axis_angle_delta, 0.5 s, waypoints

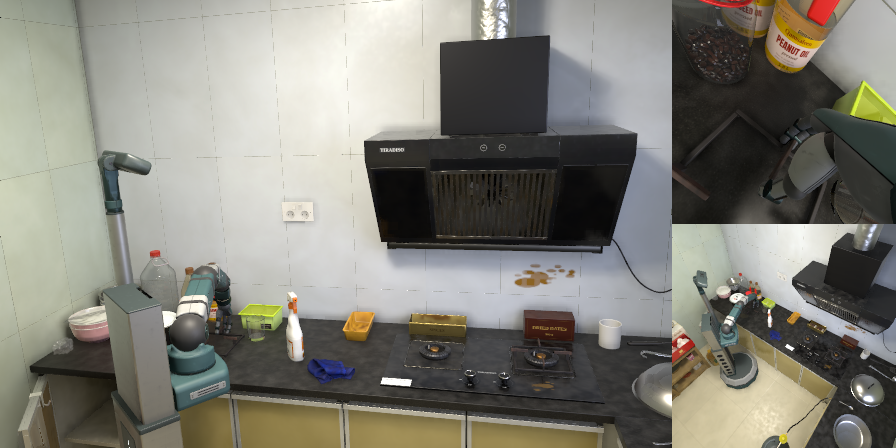R 422 599 31, -36 -20 -91, 70 59 -41, 63, tips 15 7 125, 21 86 125, 4 86 125. Base. Camera -515 -1575 1041, 57 79 -23, 80 -60 -5

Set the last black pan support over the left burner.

position: 0.0 0.0 -0.2; rotation: -0.17 -0.93 -0.32 0.2; gripper: 6.3; thumb: 0.0 0.0 0.0; index: 0.0 0.0 0.0; middle: 0.0 0.0 0.0
base: 0.0 0.0 0.0
